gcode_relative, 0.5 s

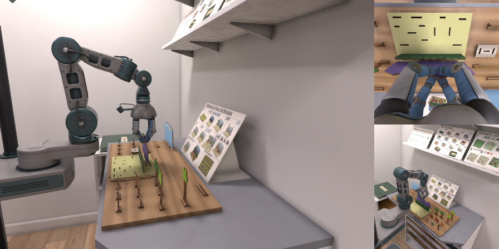R 465 -50 135, 0 0 -100, 81 58 0, 5, tips 0 -13 155, 13 0 156, 0 11 156, -11 0 156. Base. Camera 200 -1030 410, 42 88 -20, 90 -43 1

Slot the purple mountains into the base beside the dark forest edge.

G91 G1 X0.6 Y0.1 Z-13.3 A0.2 B-0.4 C0.0 S0.0
